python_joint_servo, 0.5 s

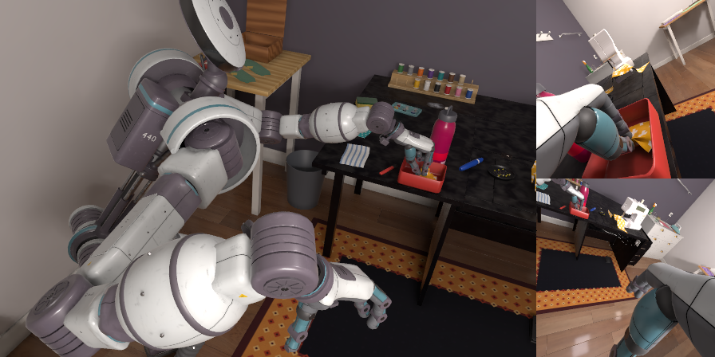R joints -38 35 116 111 111 -95 -29, 112 -732 1034, 0 0 -100, 100 0 0, 119, tips 21 -14 152, 30 130 154, 6 130 155. L joints 91 13 -51 89 31 -63 23, 891 -146 788, 24 -16 -96, -80 53 -29, 0, tips 21 -47 154, 26 -66 155, 9 -56 79. Torso joints 268. Base. Camera -211 -1102 1643, 38 73 -56, 90 -43 5
right.servo_j([-0.661, 0.607, 2.023, 1.940, 1.941, -1.665, -0.507])
right.gripper.move(0.119)
right.move_thumb(0.021, -0.014, 0.152)
right.move_index(0.030, 0.130, 0.154)
right.move_middle(0.006, 0.130, 0.155)
left.servo_j([1.584, 0.230, -0.899, 1.553, 0.541, -1.093, 0.399])
left.gripper.move(0.000)
left.move_thumb(0.021, -0.047, 0.154)
left.move_index(0.026, -0.066, 0.155)
left.move_middle(0.009, -0.056, 0.079)
torso.move(0.268)
base.move(0.000, 0.000, 0.000)

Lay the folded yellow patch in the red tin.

left.gripper.move(0.033)
left.move_thumb(0.021, -0.022, 0.153)
left.move_index(0.022, -0.094, 0.155)
left.move_middle(0.009, -0.055, 0.090)
